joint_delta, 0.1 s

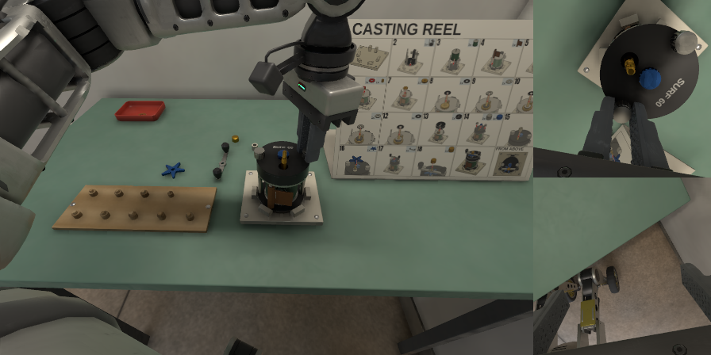R joints 130 64 -103 95 -71 112 -148, 400 -357 1075, 0 0 -100, 0 -100 0, 110. L joints 103 28 -86 102 104 -97 30, 406 74 977, 0 0 -100, 71 70 0, 17. Torso joints 328. Base. Head 22 45. Camera 115 30 1203, 65 26 -71, 37 -93 0

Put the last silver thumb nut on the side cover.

R500499500499500501500500 L480501523500486483212483 B500500500
